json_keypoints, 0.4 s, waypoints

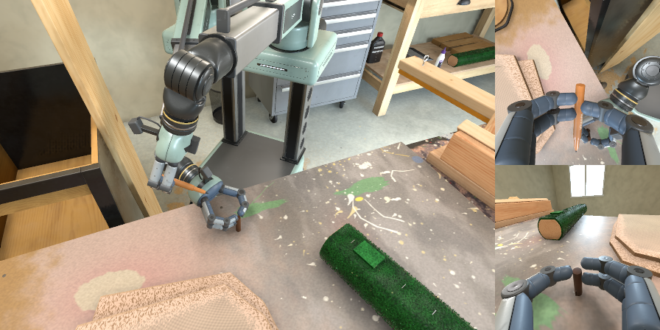R 682 289 49, 24 94 -24, 97 -25 1, 11, tips 0 -15 130, 12 12 131, -12 12 131. L 751 160 186, 14 -28 -95, -96 -27 -6, 4, tips 0 13 129, 12 -8 130, -12 -8 130. Camera 1084 498 657, -65 -31 -69, -42 91 0
{"right": {"points": [652.8, 176.1, 77.4, 666.9, 292.7, 48.4, 696.5, 285.1, 48.6], "thumb": [0.0, -15.2, 129.7], "index": [11.5, 12.5, 130.6], "middle": [-11.5, 12.5, 130.6]}, "left": {"points": [734.5, 193.0, 300.0, 739.3, 156.3, 185.3, 762.6, 162.8, 186.7], "thumb": [0.0, 12.9, 128.8], "index": [11.5, -8.4, 129.9], "middle": [-11.5, -8.4, 129.9]}}

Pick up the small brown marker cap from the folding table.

{"right": {"points": [652.7, 175.9, 77.6, 671.8, 291.3, 48.6, 691.6, 286.2, 48.7], "thumb": [0.0, -11.1, 129.7], "index": [11.5, 4.7, 130.7], "middle": [-11.5, 7.7, 130.4]}, "left": {"points": [734.5, 193.0, 300.1, 741.3, 156.9, 185.4, 760.6, 162.2, 186.6], "thumb": [0.0, -2.2, 117.6], "index": [11.5, 5.0, 121.8], "middle": [-11.5, 5.0, 121.8]}}
